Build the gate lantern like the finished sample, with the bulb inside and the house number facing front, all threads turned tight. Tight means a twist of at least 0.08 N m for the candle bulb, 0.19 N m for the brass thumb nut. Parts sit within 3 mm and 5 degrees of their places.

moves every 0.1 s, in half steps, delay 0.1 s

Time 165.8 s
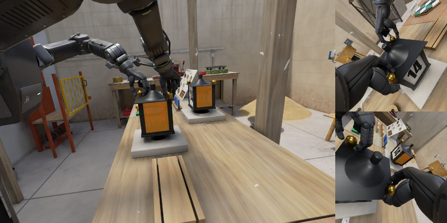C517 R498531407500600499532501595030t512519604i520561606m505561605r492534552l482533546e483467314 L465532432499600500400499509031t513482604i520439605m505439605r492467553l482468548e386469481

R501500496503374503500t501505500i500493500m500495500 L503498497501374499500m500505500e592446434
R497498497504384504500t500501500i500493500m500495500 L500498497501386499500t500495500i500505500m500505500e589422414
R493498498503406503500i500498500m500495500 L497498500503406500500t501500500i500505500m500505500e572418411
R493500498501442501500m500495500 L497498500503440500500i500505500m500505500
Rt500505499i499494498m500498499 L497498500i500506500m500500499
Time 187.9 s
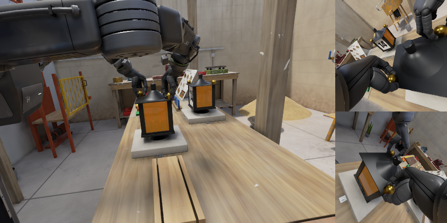C517 R499532407499600500446500584020t513523604i520556606m505554606r492533556l482533550e487487321 L466532432501600499431500428020t512478605i520447606m505445606r492466555l482467550e404454465

R496498499499610499500t501515496i499492498m500493497 L494498500500610500500t502480494i499505498m500507497l501500498e422554578
R496498501500624500500t502513496m500492497l500500498 L496498501501624499500i499507498r500500497
R496498501503626500500t503514496i499492498m500491497r500500498l500500498 L497498503501626499500t499484495i499508497m500508496l501500498e424562562
R496498499503622500500m500492497r500500498e483426514 L499500501499622499500t499486495i498509497r500500498
R496498499503616500500r500500498l501500498 L499498501499618499500r500500498l500500498e461554535
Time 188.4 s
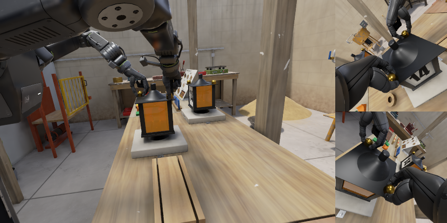C517 R499532407500600498508502600017t511525604i519555605m505554605r492533553l482533548e485474312 L466532432499600500401499483016t515474604i520446606m505445605r492466553l483467548e389461477

R497498500501616499500r500500498 L501498501499616496500r500500498l500500498e484582532
R497498500500620497500 L501498501499620496500e508602526
R497498500500622497500t502510497i499495498m500494498l500500499 L500498503497622497500t499489497i499505498m500505498r500500499
R499498501500610497500t500503499i500498499m500498499r500500501l499500500e476470593 L500496500496612499500t499496500i500501500m500501500r500500501l500500501
R499498501500590497500t500499500i500501500m500501500l500500501e466458591 L500496500496594499500t499500500i500499500m500499500
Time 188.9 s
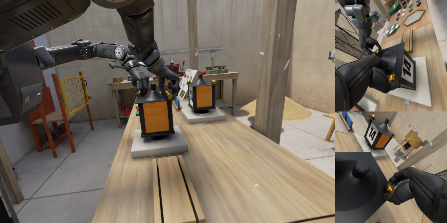C517 R498532407499600500589501546017t512525604i520555605m505554605r492533550l483533545e482464323 L466532432499600501434498575017t515475604i520447605m506445605r492466550l482467545e387477483

R499496499499556499500t500499500i500502500m500502500 L500496500496558499500t499501500i500499500m500498500
Rt501499500i500503500m500502500 L500498497499528499500t499502500i500498500m500498500
Rt501499500i500503500m500503500 L500498497t499502500i500498500m500497500
R499498499500502500500t501497500i500504500m500504500 Lt499505500i500495500m500495500r500500501l500500501
Rt501497500 Lt498505499m500497500r500500502
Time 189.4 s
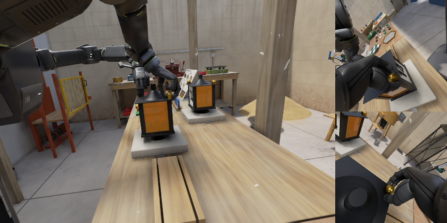C517 R498532407499600500600501506023t511522604i520558605m505557605r492533552l482533546e477459335 L466532432500600500471500596022t515478605i520444605m506443605r492466551l482467546e393482482

Lt498504500m500498500l500500501
Rt501498500m500501500r500500502l500500501 Lr500500502l500500501
Rm500501500r500500503 Ll500500501
Rl500500501 Lr499500502l500500501
Rt500499500l500500501 L500498497l500500501
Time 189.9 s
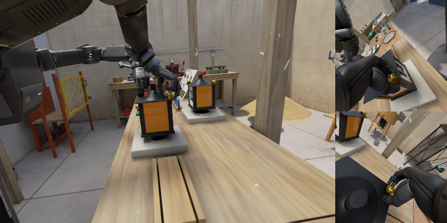C517 R498531407499600500600501505029t512519604i520561605m505560605r492533553l482533547e477459335 L466532432500600500471500596031t513483605i520439605m506439605r492466554l482467548e393482482

Rr500501501l500500501 Ll500500501
Rl500500501 Ll500500501
Rl500500501
Rl500500501
Rl500500501
R499500496500482500500l500500501 L499500496500482500500
R499500496500454500500e508500465 L500500497500454500500
R499498496500422500500 L499500499500422500500
